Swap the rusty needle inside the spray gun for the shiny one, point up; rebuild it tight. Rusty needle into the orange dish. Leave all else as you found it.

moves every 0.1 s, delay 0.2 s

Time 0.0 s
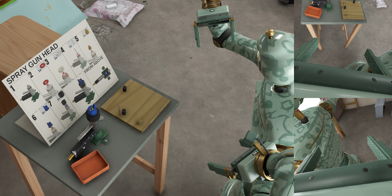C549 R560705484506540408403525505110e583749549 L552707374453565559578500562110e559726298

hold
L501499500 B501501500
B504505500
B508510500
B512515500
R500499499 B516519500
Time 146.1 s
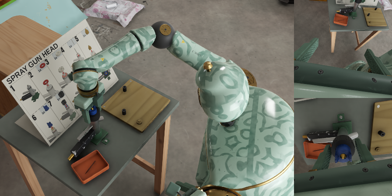C549 R452753442501600501540498592056e512693481 L507707341453565559578500562110e514725265

R501500500500444501500
R500499500500445500500
R500499500500445500500
R501500500500445500500
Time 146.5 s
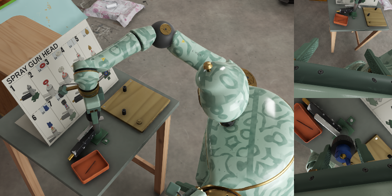C549 R452753442500600501459499591056e513693482 L507707341453565559578500562110e514725265

R501499500500445500500
R500499500500445500500
R500499500500449500500
R501500500500468500500
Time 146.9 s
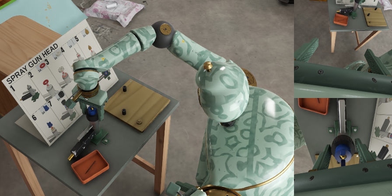C549 R452753442500600501405500531056e512693482 L507707341453565559578500562110e514725265

R501500500500488500500
hold
R500499500500500500478
hold
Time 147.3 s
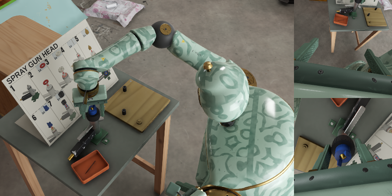C549 R452753442500600501402500482056e512693482 L507707341453565559578500562110e514725265

hold
hold
R501499500500504500500
R501499500500524500500
R501499500500544500500
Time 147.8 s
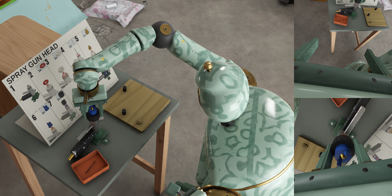C549 R452753442500600501402500482047e512693482 L507707341453565559578500562110e514725265

R501499500500553500500
R500499500500555500500
R500499500500556500500e501496497
R500499500500556500500
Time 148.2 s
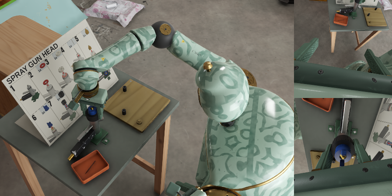C549 R452753442500600501407500536047e512693482 L507707341453565559578500562110e514725265

R500499500500555500500
R500499500500555500500
R500499500500555500500
R500499500500555500500
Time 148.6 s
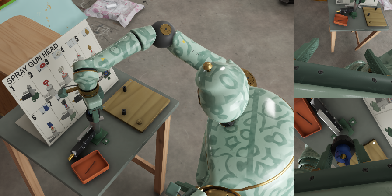C549 R452753442500600501464499593047e513692481 L507707341453565559578500562110e514725265

R500499500500555500500
R500499500500556500500
R500499500500556500500
R500499500500555500500
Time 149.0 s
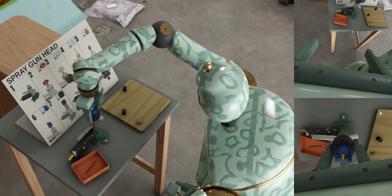C549 R452754442500600501544499590047e513692481 L507707341453565559578500562110e514725265

R500499500500555500500
R501499500500555500500
R501499500500555500500
R501499500500555500500
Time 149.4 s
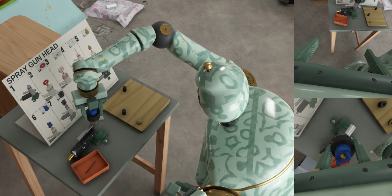C549 R452754442500600501596499528047e512693481 L507707341453565559578500562110e514725265

R501499500500555500500
R501499500500555500500
R501499500500556500500
R501499500500552500500
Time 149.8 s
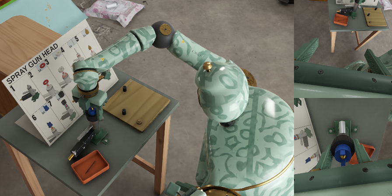C549 R452754442500600501585500448047e512693481 L507707341453565559578500562110e514725265

R501499500500532500500
R501499500500511500500
hold
hold
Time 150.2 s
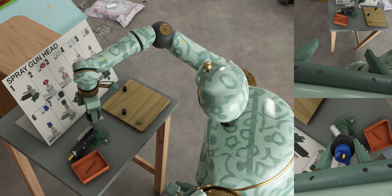C549 R452754442500600501532500405047e512693482 L507707341453565559578500562110e514725265

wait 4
R502499500500500500510
hold
hold
hold
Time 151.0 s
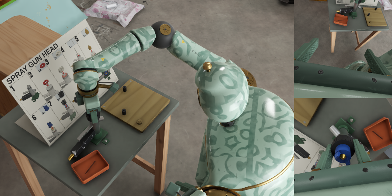C549 R452754442500600501531500405057e512693482 L507707341453565559578500562110e514725265

R500500500500488500500
R500499500500466500500
R501499500500450500500
R501499500500445500500
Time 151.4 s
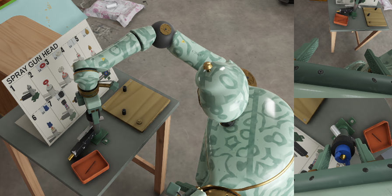C549 R452754442500600501544500410057e512693482 L507707341453565559578500562110e514725265

R500500500500445500500
R500500500500445500500
R501499500500445500500
R501499500500444500500
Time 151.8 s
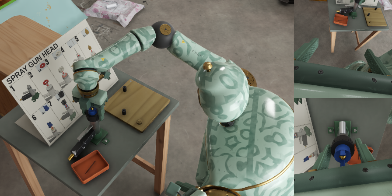C549 R452754442501600501596500471057e512693482 L507707341453565559578500562110e514725265

R500499500500445500500
R500500500500445501500
R501500500500445501500
R501499501500445500500
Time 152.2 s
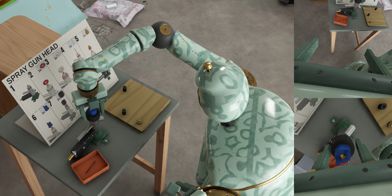C549 R452754442501600501586499551057e512693481 L507707341453565559578500562110e514725265

R500499500500444500500
R500499500500445500500
R501499500500445500500
R501499500500445500500
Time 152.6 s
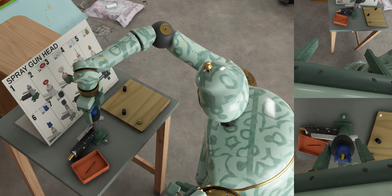C549 R452754442500600501520499598057e512693482 L507707341453565559578500562110e514725265

R501500500500445500500
R500500500500445500500
R500499500500445500500
R501499500500445500500
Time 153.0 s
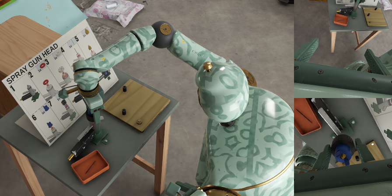C549 R452754442500600501441499581057e512693482 L507707341453565559578500562110e514725265

R501499500500445500500
R500500500499445500500
R500500500499457500500
R501499500500479500500
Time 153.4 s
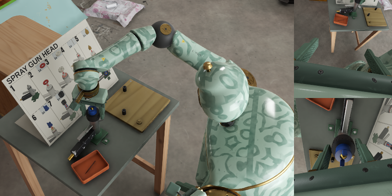C549 R452753442500600501401500511057e513693482 L507707341453565559578500562110e514725265

R501499500
hold
R500500500500500500478
hold
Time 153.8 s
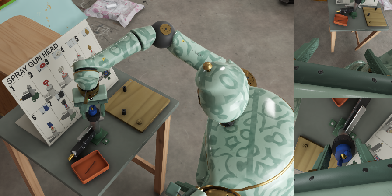C549 R452753442500600500402500482057e513693482 L507707341453565559578500562110e514725265

hold
hold
R501499500500513500500
R501499500500535500500
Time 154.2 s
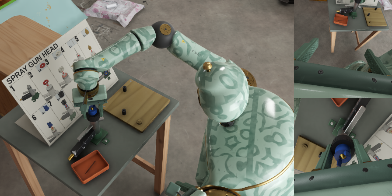C549 R452754442500600500402500482047e512693482 L507707341453565559578500562110e514725265

R501499500500550500500
R501499500500554500500e501498499
R501499500500555500500
R501499500500556500500
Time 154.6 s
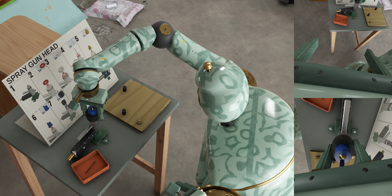C549 R452754442500600501407500536047e512693482 L507707341453565559578500562110e514725265

R501499500500556500500
R501499500500555500500
R501499500500555500500
R501499500500555500500
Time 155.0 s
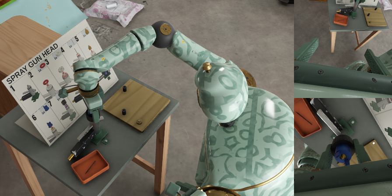C549 R452754442500600501464499593047e513693482 L507707341453565559578500562110e515725265

R501499500500555500500
R501499500500555500500
R501499501500555500500
R501499501500556500500e501496498
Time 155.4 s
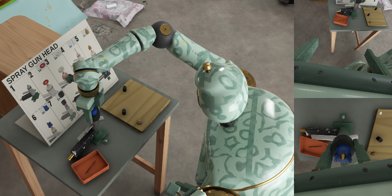C549 R452754442500600501544499590047e512693482 L507707341453565559578500562110e515725265

R501499501500556500500
R501499501500555500500
R501499501500555500500
R501499501500555500500
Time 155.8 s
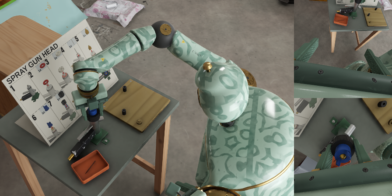C549 R452754441500600501596499528047e513692481 L507707341453565559578500562110e514725265

R501499501500555500500
R501499501500556500500
R502499501500556500500
R502499501500556500500
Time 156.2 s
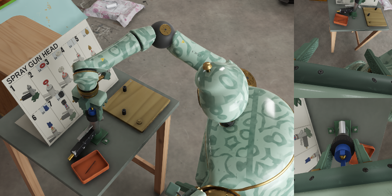C549 R452754441500600501585500448047e512693481 L507707341453565559578500562110e514725265

R501499500500544500500
R501499500500524500500
hold
hold
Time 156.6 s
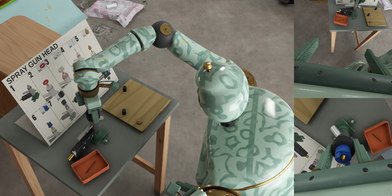C549 R453754442501600501534501406047e513693482 L507707341453565559578500562110e514725265

R500499500500501500510
hold
R500500500500497500500
R501500500500479500500
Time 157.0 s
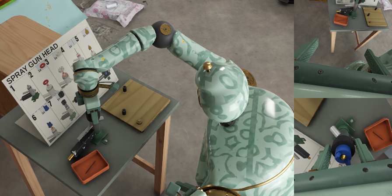C549 R452754442501600501532501405056e513693481 L507707341453565559578500562110e514725265

R501499500500459500500
R501499500500450500500
R500499500500452500500
R500500500500469500500
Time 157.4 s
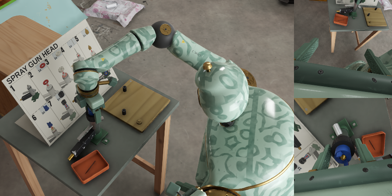C549 R452754442501600501567500426056e512693481 L507707341453565559578500562110e514725265

hold
hold
R501499500500500500478
hold
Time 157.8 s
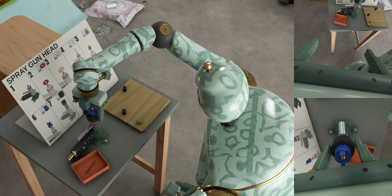C549 R452754442501600501589500455056e512693481 L507707341453565559578500562110e514725265

hold
hold
R501499500500504500500
R501499500500522500500
R501499500500543500500
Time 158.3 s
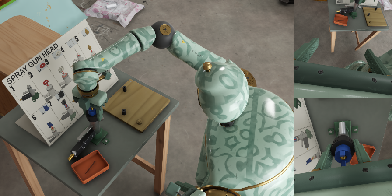C549 R452754442501600501589500455047e512693481 L507707341453565559578500562110e514725265

R501499500500553500500
R501499500500552500500
R501499500500533500500
R500499500500513500500
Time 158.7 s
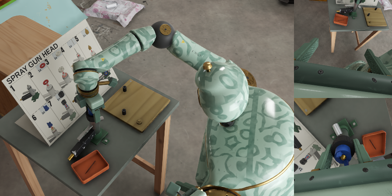C549 R452754442501600501550500413048e512693482 L507707341453565559578500562110e514725265

hold
hold
R500499500500502500526
hold
